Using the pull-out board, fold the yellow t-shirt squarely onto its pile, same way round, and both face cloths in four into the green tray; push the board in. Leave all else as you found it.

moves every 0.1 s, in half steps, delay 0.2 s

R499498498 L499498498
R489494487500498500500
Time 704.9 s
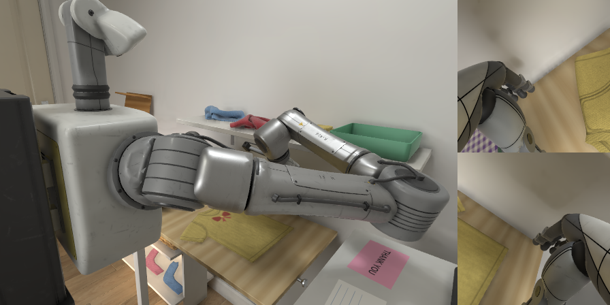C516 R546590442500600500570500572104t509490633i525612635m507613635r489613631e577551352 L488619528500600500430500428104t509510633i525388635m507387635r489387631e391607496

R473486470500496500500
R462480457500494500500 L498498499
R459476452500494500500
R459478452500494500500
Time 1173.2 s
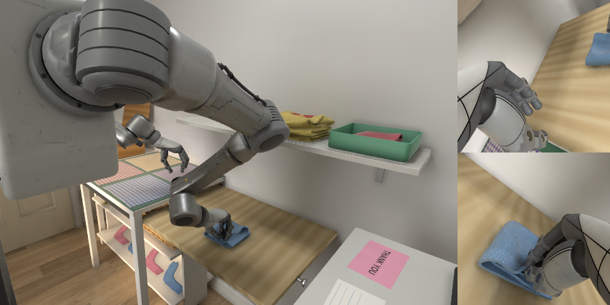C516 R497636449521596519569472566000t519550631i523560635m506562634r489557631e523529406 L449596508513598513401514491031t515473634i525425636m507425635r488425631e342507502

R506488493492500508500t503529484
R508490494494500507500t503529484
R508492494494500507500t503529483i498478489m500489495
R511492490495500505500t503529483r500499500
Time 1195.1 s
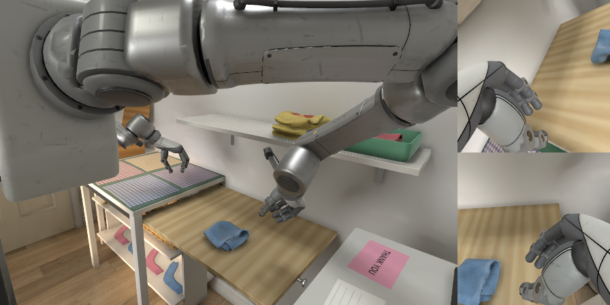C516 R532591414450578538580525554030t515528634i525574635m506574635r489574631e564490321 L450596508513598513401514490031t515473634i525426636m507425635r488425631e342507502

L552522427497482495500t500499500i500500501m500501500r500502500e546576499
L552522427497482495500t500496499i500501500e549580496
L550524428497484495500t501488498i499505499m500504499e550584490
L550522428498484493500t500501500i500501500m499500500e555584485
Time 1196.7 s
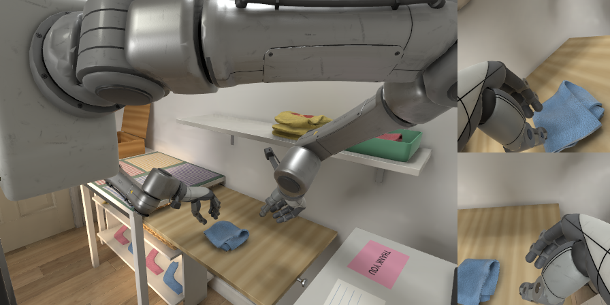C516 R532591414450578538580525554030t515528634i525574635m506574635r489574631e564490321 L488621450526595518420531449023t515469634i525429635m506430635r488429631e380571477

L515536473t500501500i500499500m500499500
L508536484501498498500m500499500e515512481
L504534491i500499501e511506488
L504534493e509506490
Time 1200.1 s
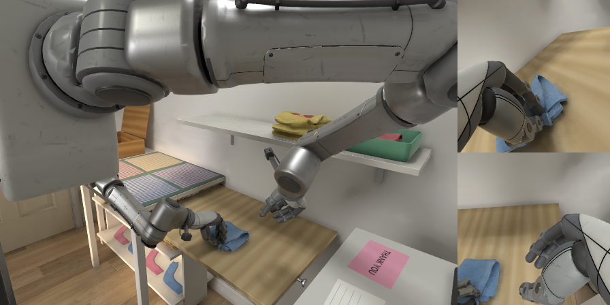C516 R532591414450578538580525554030t515528634i525574635m506574635r489574631e564490321 L496636443528594520424535445000t518454631i525437635m506438634r488440632e388581463

Lt503470484m499510496r500502499
Lt503470484i492519492m499511496r500503499
Lt502477487i493515493
Lt502478487m500511495r500503500
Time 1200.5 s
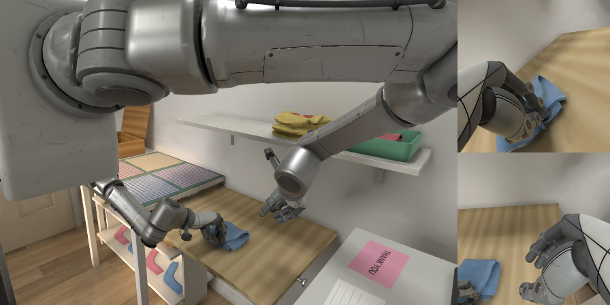C516 R532591414450578538580525554030t515528634i525574635m506574635r489574631e564490321 L496636443528594520424535445000t520446629i528445633m507439634r488442632e388581463

Lt502478487i491515493r500503500
Lt502478487
L499492502498500501500t502477487m499511495
L501482504497500505500t502477487m499512495r501503499
L500476506496500507500t502477486i491516492
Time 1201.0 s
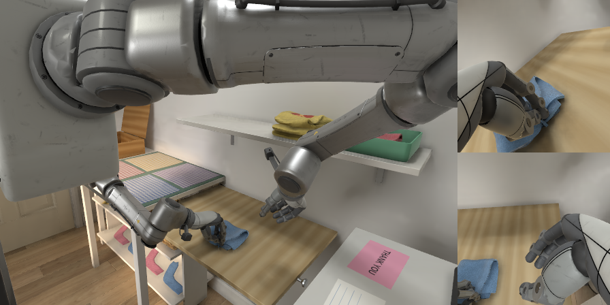C516 R532591414450578538580525554030t515528634i525574635m506574635r489574631e564490321 L496636443528594520424535445000t520444629i530446634m507440635r488444632e388581463

L500476506494500507500t502477485
L501476504495500505500t502476485i492519491m499512494e510488517
L501476504497500505500t502476485i493523489
L499482504t502476485
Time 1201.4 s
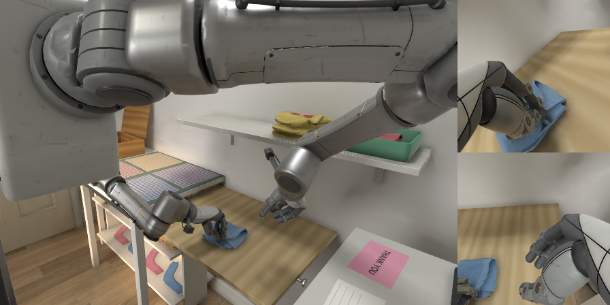C516 R533592414450578538580525554030t515528634i525574635m506574635r489574631e564490321 L496633444524596517422529444000t520444629i527441636m506441635r489447631e389579465

Lt502476485i494525488r500501500
L498498499t502477486
Lt502477486m500501500
Lt502477486
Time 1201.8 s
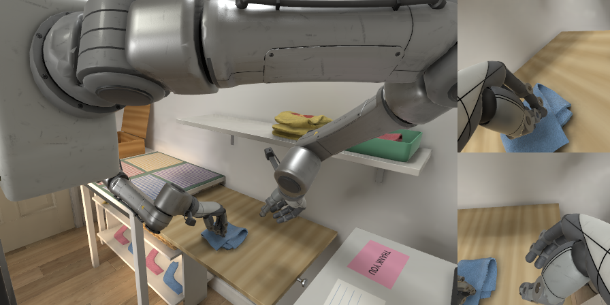C516 R533591414450578538580525554030t515528634i525574635m506574635r489574631e564490321 L496630444521596516422527444000t520443629i528441636m505452630r489447631e390578467

Lt502478486i494525488r500497500
L494500498t500490494i496516493m500495502r500493500
L490500497498498499500t499506502i498507498m501491504
L490500497498492499500t496519504i500497500m501488504r500492500
L492500498500490500500t496522504i499491501m501486504r500491500
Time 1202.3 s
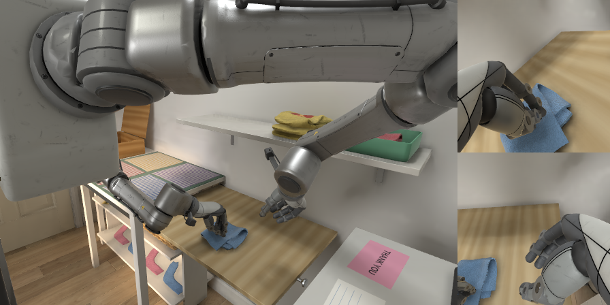C516 R532591414450578538580525554030t515528634i525574635m506574635r489574631e564490321 L496630444521596516422527444000t520443629i527440636m505451631r489445631e390578467

L495502497t496522503i500488501m500486502r500490500
L495504497t498515501i499488500m500487501r500489500
L494504498500498500500i499493499m500491500
L494506500
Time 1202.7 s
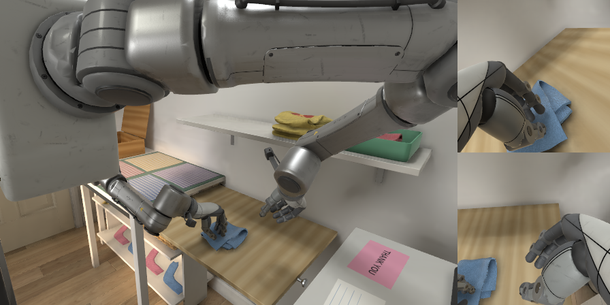C516 R532591414450578538580525554030t515528634i525574635m506574635r489574631e564490321 L495630444521596516424526440016t516465634i526432637m506435635r489433631e389580465

L494514500500500500500t500501500
L496520501
L496524501i499501500
L498522499
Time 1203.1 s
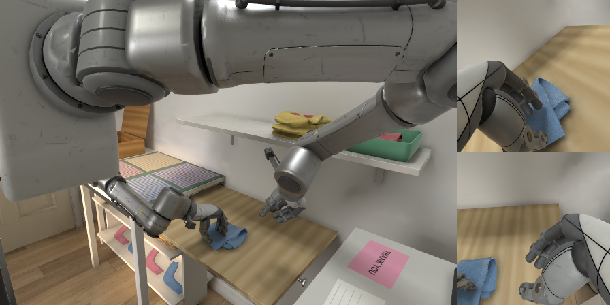C516 R532591414450578538580525554030t515528634i525574635m506574635r489574631e564490321 L494632443520597517425526439032t515473634i525425636m506426636r489426631e389580464

L498520499e506500500
L498516499
Lt500499500i500500499
hold
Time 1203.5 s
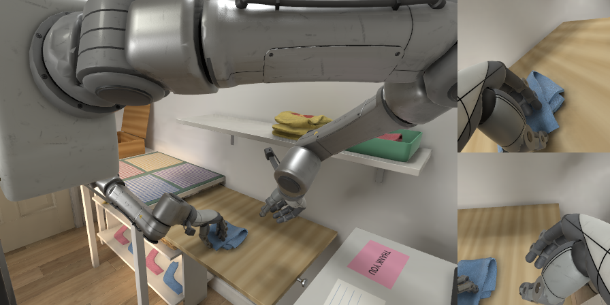C516 R532591414450578538580525554030t515528634i525574635m506574635r489574631e564490321 L494637443520596517425526440032t515474634i524426636m506426635r489426631e389581463

Lt500500501i501501499
Lt500499500i500502499r500501500
L499508502t501489498i499508499m500504499r500505500
L499508502503500497500t502475492i498515496m500508497
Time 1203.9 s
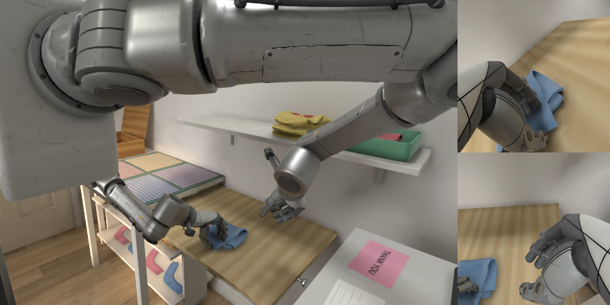C516 R532591414450578538580525554030t515528634i525574635m506574635r489574631e564490321 L494637443520596517425526440031t515472634i525425635m506425635r489426631e389581463

L499506502506500493500t504465485i498522493m500512496r500504500
L498506501506500491500t502473487i498519493m500511497r500504500
L499506502506500493500t501481491i499516494m500510497r500504500
L499506502506500493500t501481491i499517494m500510497
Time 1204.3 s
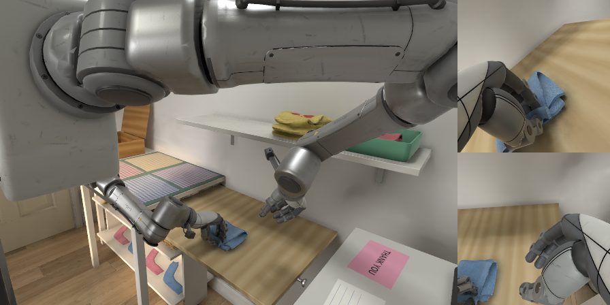C516 R533592414450578538580525554030t515528634i525574635m506574635r489574631e564490321 L495638444523595519426530440003t519452628i524435633m506431633r489431631e389581462

L501506502506500493500t501480490m500510497r500503500
L501506504504500493500t501479490i497519494m499511497r500504500
L501506504504500493500t501479489i497519493
L500508506506500493500t502478489i497520492m500511496r500503500
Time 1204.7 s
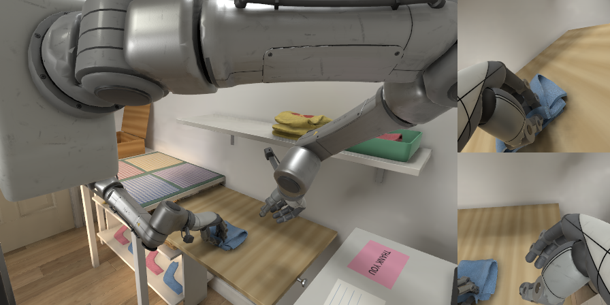C516 R532591414450578538580525554030t515528634i525574635m506574635r489574631e564490321 L496638444529593524427537442001t519452629i525435634m507433634r489434631e388582461

L499508504506500493500t502476488i498521492m500511496r500503500
Lt502476488
L497506503t502476488m500511496r500502500
Lt502475487i497522491m500512495r500503500
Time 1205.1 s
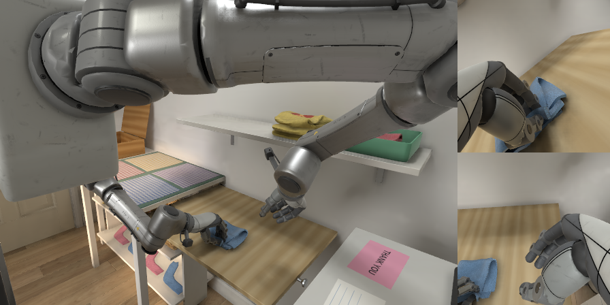C516 R532591414450578538580525554030t515528634i525574635m506574635r489574631e564490321 L496638445533590527429543444001t519452629i525436635m506435634r489438631e388582460

Lt502475487
Lt502475487m499513495
Lt502474487r500503499
L497504503t503474487
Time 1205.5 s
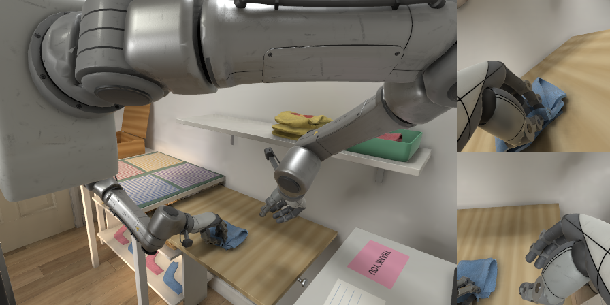C516 R532591414450578538580525554030t515528634i525574635m506574635r489574631e564490321 L496638445534590527430543444000t518452630i528437635m506435635r489439632e388582460

L498498506497500503500t503474486m500514494r500504499
L498492506494500507500t503473486i493522491
L500484508494500509500t503473486
L500478508494500509500t503473486i496523490e508488517
L499472510494500509500t503473485i502525489e511486521
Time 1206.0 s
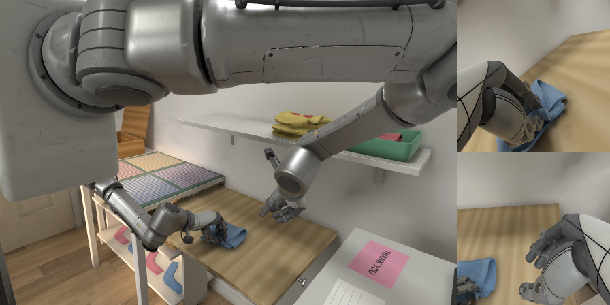C516 R532592414450578538580525554030t515528634i525574635m506574635r489574631e564490321 L496636445531592525428540443000t518452630i522435636m507437635r489441632e388582461

L501466511491500510500t503473485m499512495r500501500
L505462514491498512500t503473485
L505464514491498512500t503473485
Lt503472485
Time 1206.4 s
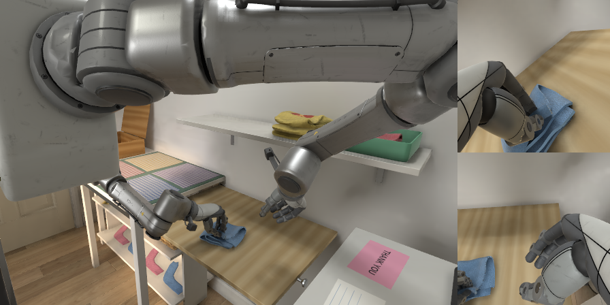C516 R532591414450578538580525554030t515528634i525574635m506574635r489574631e564490321 L497631447525595520426532441000t518452631i517436635m505439635r489443631e389579465

L498492501t503472485
L496498499500500500500t503472485
Lt503472485
Lt503472485
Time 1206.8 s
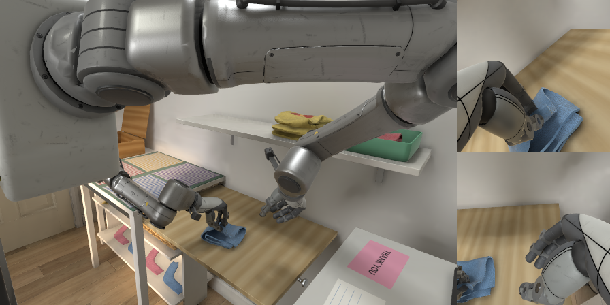C516 R532591414450578538580525554030t515528634i525574635m506574635r489574631e564490321 L497627449520596517425526439000t519452631i517436635m505439635r489443631e390578467

L499488504499500502500t503472485m501512495
L499462510497496505500t503472484r500501500e512488518
L500438516494494507500t503472484i504525489e517482523
L501430519492494508500t503472484m500512494e519480523
L501430519492494508500t503472484e521482522
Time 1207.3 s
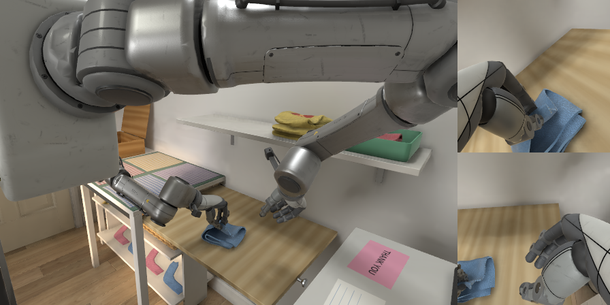C516 R532591414450578538580525554030t515528634i525574635m506574635r489574631e564490321 L497624449519597516425525439000t519451631i518436635m506438635r489444631e391577468

L501430519494494509500t503472484e526482521
L499430518494492509500t503472484e526482519
L495430517494492507500t503472484e525482517
L494432517495492505500t503472484e523482516
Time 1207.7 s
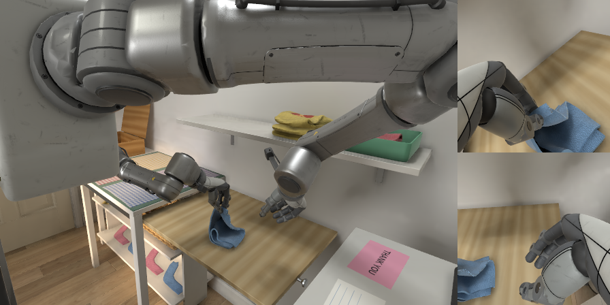C516 R532592414450578538580525554030t515528634i525574635m506574635r489574631e564490321 L498610453513599511427517434000t519451631i519436636m506438635r489444631e395573473

L494432517495492505500t503472484
L494432517494492507500t503472484
L494432515496492507500t503472484
L494432515497490505500t503472484
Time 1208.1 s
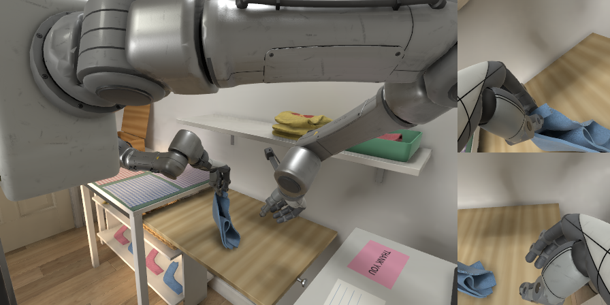C516 R532591414450578538580525554030t515528634i525574635m506574635r489574631e564490321 L497596457508599507430511429000t519451631i519436636m506438635r489444631e399570476

L493434513495490505500t503472484e532480512
L491436512495492505500t503472484
L491436510497492505500t503472484
L492438508497492503500t503472484e534466521
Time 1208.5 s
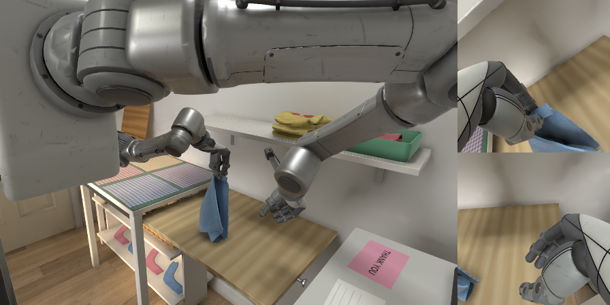C516 R533591414450578538580525554030t515528634i525574635m506574635r489574631e564490321 L496583460504600504435505425000t519451631i519436636m506438635r489444631e405567478

L495440505497494503500t503472484e532422562
L492440506497494503500t503472484e528380592
L490440508497492503500t503472484e525368587
L490440506495492505500t503472484e522378568
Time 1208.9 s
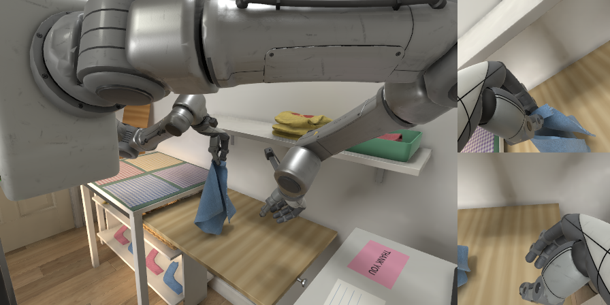C516 R532591414450578538580525554030t515528634i525574635m506574635r489574631e564490321 L495570461501600501438502421000t519451631i519436636m506438635r489444631e411558484

L491440504495492505500t503472484e520392551
L491450504495494503500t503472484e512418534
L493472502498496501500t503472484e504458517
Lt503472484
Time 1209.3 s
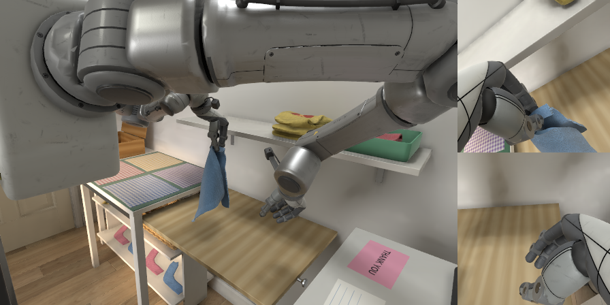C516 R532591414450578538580525554030t515528634i525574635m506574635r489574631e564490321 L493558462498600499443498418000t519451631i519436636m506438635r489444631e416533499

Lt503472484
Lt503472484
Lt503472484
Lt503472484
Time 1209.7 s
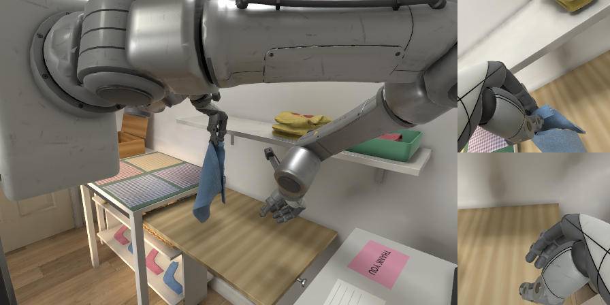C516 R532591414450578538580525554030t515528634i525574635m506574635r489574631e564490321 L493555463498600498444497417000t519451631i519436636m506438635r489444631e417528501

Lt503472484
Lt503472484
Lt503472484
Lt503472484
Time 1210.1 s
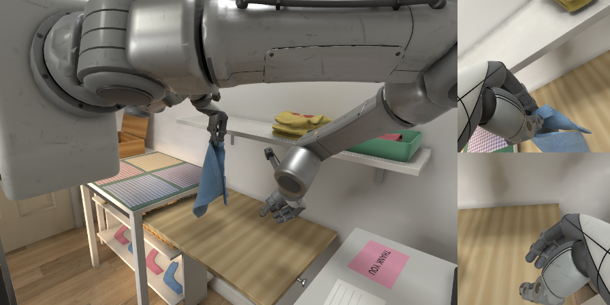C516 R532591414450578538580525554030t515528634i525574635m506574635r489574631e564490321 L493555463498600498444497417000t519451631i519436636m506438635r489444631e417528501

Lt503472484
Lt503472484
Lt503472484
Lt503472484
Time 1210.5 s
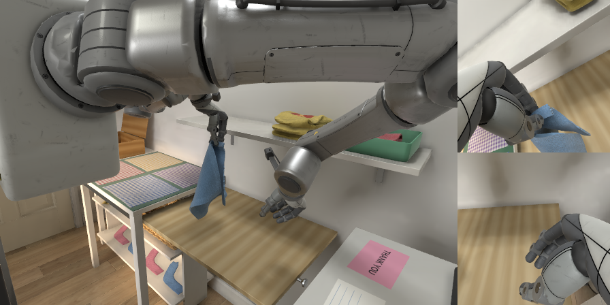C516 R532591414450578538580525554030t515528634i525574635m506574635r489574631e564490321 L493555463498600498444497417000t519451631i519436636m506438635r489444631e417528501

Lt503472484
Lt503472484
Lt503472484
Lt503472484
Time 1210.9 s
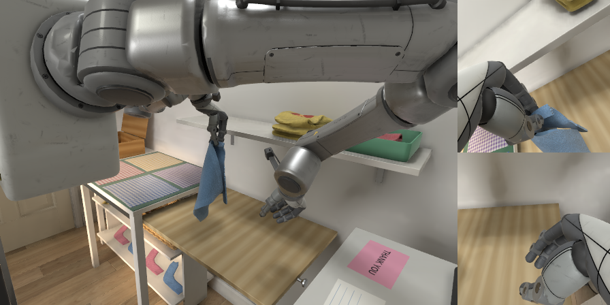C516 R532591414450578538580525554030t515528634i525574635m506574635r489574631e564490321 L493555463498600498444497417000t519451631i519436636m506438635r489444631e417528501

Lt503472484
Lt503472484
Lt503472484
Lt503472484
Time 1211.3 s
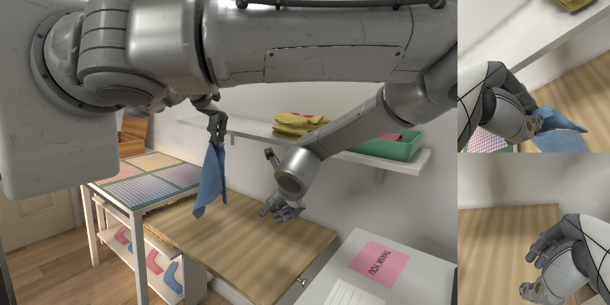C516 R532591414450578538580525554030t515528634i525574635m506574635r489574631e564490321 L493555463498600498444497417000t519451631i519436636m506438635r489444631e417528501

Lt503472484
Lt503472484
Lt503472484
Lt503472484
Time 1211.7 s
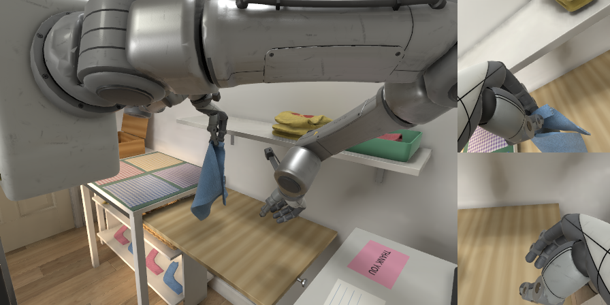C516 R532591414450578538580525554030t515528634i525574635m506574635r489574631e564490321 L493555463498600498444497417000t519451631i519436636m506438635r489444631e417528501

Lt503472484
Lt503472484
Lt503472484
Lt503472484
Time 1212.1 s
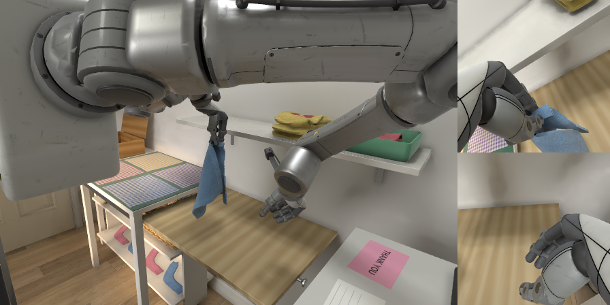C516 R532591414450578538580525554030t515528634i525574635m506574635r489574631e564490321 L493555463498600498444497417000t519451631i519436636m506438635r489444631e417528501

Lt503472484
Lt503472484
Lt503472484
Lt503472484
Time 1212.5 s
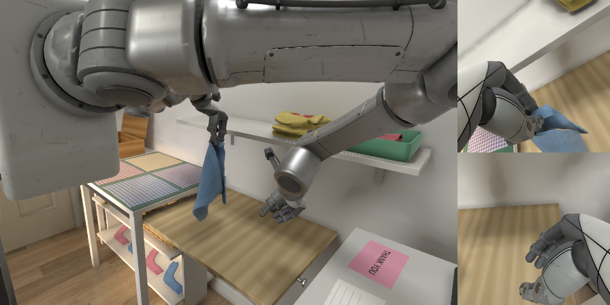C516 R532591414450578538580525554030t515528634i525574635m506574635r489574631e564490321 L493555463498600498444497417000t519451631i519436636m506438635r489444631e417528501

Lt503472484
Lt503472484
Lt503472484
Lt503472484
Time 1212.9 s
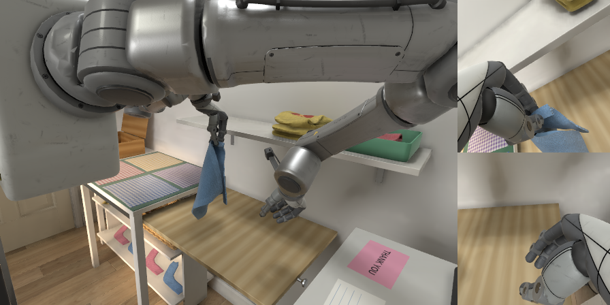C516 R532591414450578538580525554030t515528634i525574635m506574635r489574631e564490321 L493555463498600498444497417000t519451631i519436636m506438635r489444631e417528501

Lt503472484
Lt503472484
Lt503472484
Lt503472484
